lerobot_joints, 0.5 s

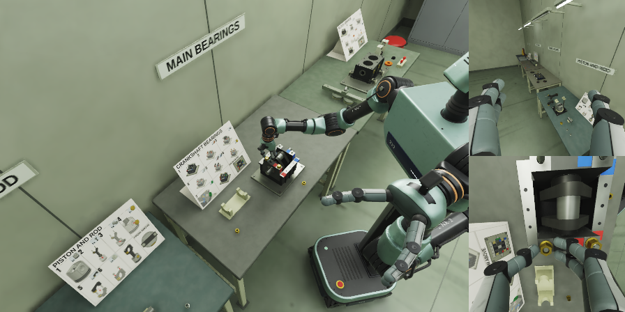R joints 19 24 81 23 -100 -134, 510 -401 174, 0 0 -100, -64 77 0, 22, tips 0 -21 145, 12 18 146, -12 18 146. L joints 77 16 118 1 -115 90, 556 350 878, 95 25 -17, 25 -97 -6, 126, tips 0 75 145, 12 -74 147, -12 -74 147. Torso joints 919. Base. Camera 756 507 1315, -5 -64 -77, -99 16 -7
{"right_j1.pos": 18.8, "right_j2.pos": 23.9, "right_j3.pos": 80.7, "right_j4.pos": 22.8, "right_j5.pos": -100.2, "right_j6.pos": -133.9, "right_grip.pos": 17, "right_thumb_x.pos": 0.0, "right_thumb_y.pos": -20.6, "right_thumb_z.pos": 145.4, "right_index_x.pos": 11.5, "right_index_y.pos": 18.4, "right_index_z.pos": 146.4, "right_middle_x.pos": -11.5, "right_middle_y.pos": 18.3, "right_middle_z.pos": 146.4, "left_j1.pos": 76.8, "left_j2.pos": 15.5, "left_j3.pos": 118.4, "left_j4.pos": 0.8, "left_j5.pos": -115.0, "left_j6.pos": 90.5, "left_grip.pos": 100, "left_thumb_x.pos": 0.0, "left_thumb_y.pos": 75.1, "left_thumb_z.pos": 145.4, "left_index_x.pos": 11.5, "left_index_y.pos": -74.1, "left_index_z.pos": 146.5, "left_middle_x.pos": -11.5, "left_middle_y.pos": -74.1, "left_middle_z.pos": 146.5, "t1.pos": 919.0, "forward.pos": 0.0, "left.pos": 0.0, "turn_left.pos": 0.0}

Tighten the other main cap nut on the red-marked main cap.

{"right_j1.pos": 18.5, "right_j2.pos": 24.1, "right_j3.pos": 80.9, "right_j4.pos": 23.1, "right_j5.pos": -100.2, "right_j6.pos": -156.9, "right_grip.pos": 17, "right_thumb_x.pos": 0.0, "right_thumb_y.pos": -19.9, "right_thumb_z.pos": 145.2, "right_index_x.pos": 11.5, "right_index_y.pos": 18.4, "right_index_z.pos": 146.4, "right_middle_x.pos": -11.5, "right_middle_y.pos": 18.0, "right_middle_z.pos": 146.0, "left_j1.pos": 76.8, "left_j2.pos": 15.6, "left_j3.pos": 118.4, "left_j4.pos": 0.9, "left_j5.pos": -115.0, "left_j6.pos": 90.5, "left_grip.pos": 100, "left_thumb_x.pos": 0.0, "left_thumb_y.pos": 75.2, "left_thumb_z.pos": 145.4, "left_index_x.pos": 11.5, "left_index_y.pos": -74.1, "left_index_z.pos": 146.5, "left_middle_x.pos": -11.5, "left_middle_y.pos": -74.1, "left_middle_z.pos": 146.5, "t1.pos": 919.0, "forward.pos": 0.0, "left.pos": 0.0, "turn_left.pos": 0.0}
